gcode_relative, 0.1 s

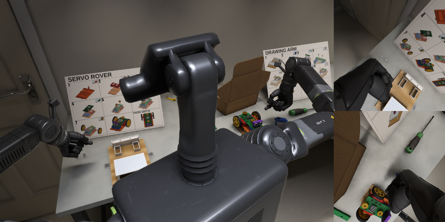R 291 -652 89, 23 72 -66, -19 -63 -75, 0, tips 21 44 81, 18 47 124, 6 44 74, -10 40 66, -22 39 60. L 511 116 118, -3 -80 -60, -61 -46 64, 0, tips 21 -44 80, 17 -48 125, 6 -43 74, -10 -40 66, -22 -39 60. Base. Camera -156 168 667, 70 -42 -57, -54 -84 -4

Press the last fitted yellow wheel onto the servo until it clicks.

T1 G91 G1 X-10.3 Y-3.0 Z15.8
